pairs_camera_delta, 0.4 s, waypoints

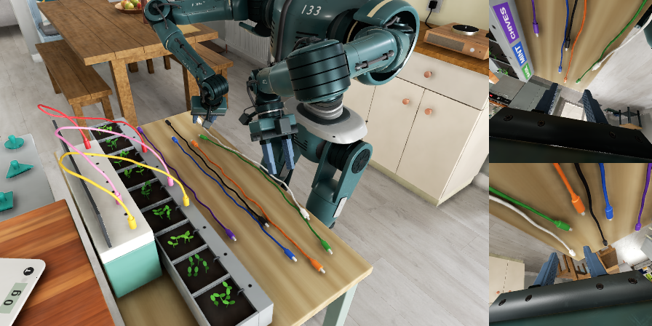R -142 -149 1188, -28 34 90, -95 2 -30, 48. L 89 9 835, 20 98 7, 81 -20 55, 48. Base. Camera 673, 0 -79 -61

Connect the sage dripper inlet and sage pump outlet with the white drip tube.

R: position x=-18 y=-33 z=+63 rotation rx=+18.4 ry=-6.8 rz=-8.8 | L: position x=+61 y=+70 z=+73 rotation rx=-8.9 ry=+19.4 rz=-5.8 | base forward=+0 left=+0 turn_left=+0.0
